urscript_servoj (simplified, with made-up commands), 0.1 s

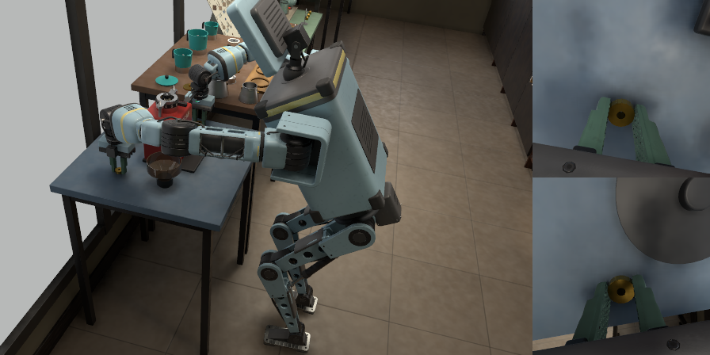R joints 124 46 -105 98 -91 75 -37, 535 -249 775, 0 1 -100, 100 0 0, 26. L joints 122 13 -108 45 102 -77 121, 681 168 781, 0 1 -100, -100 1 0, 26. Torso joints 329. Base. Camera -56 1448 1837, 13 -79 -59, -97 -23 9
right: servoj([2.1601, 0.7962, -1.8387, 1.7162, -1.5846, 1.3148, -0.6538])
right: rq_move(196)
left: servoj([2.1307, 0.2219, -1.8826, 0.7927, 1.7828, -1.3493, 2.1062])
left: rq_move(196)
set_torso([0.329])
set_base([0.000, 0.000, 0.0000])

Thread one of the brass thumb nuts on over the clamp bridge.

right: rq_move(255)
left: servoj([2.1865, 0.2350, -1.8525, 0.8154, 1.7864, -1.4133, 2.0970])
left: rq_move(255)
set_base([0.000, 0.000, 0.0001])
